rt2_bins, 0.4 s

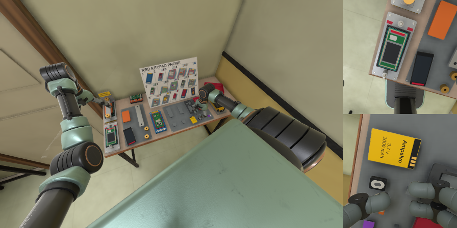R 393 -478 42, 2 0 -100, 100 6 2, 18, tips 0 -18 130, 12 17 131, -12 16 131. L 625 88 245, 0 0 -100, 0 -100 0, 126, tips 0 75 145, 12 -74 147, -12 -74 147. Base. Head -35 55. Camera 113 -43 735, 46 -32 -82, -57 -82 0

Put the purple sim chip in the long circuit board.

0 97 77 122 128 127 76 219 128 128 128 128 128 128 128 128 128 128 128 128 128 128 128 0 128 128 128 128 128 128 128 128 128 128 128 128 128 128
